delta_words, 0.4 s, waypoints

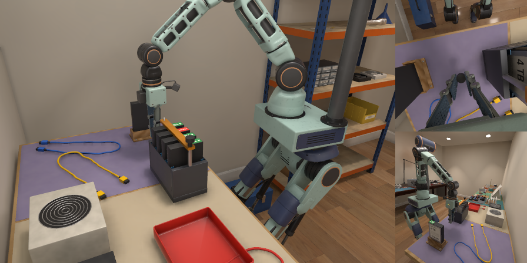R -145 482 956, 1 100 2, 51 1 -86, 23. Base. Camera 569, 1 44 90, 100 -1 0

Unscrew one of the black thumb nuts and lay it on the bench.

R right 1 down 51 cw 19 close 22 B500500500
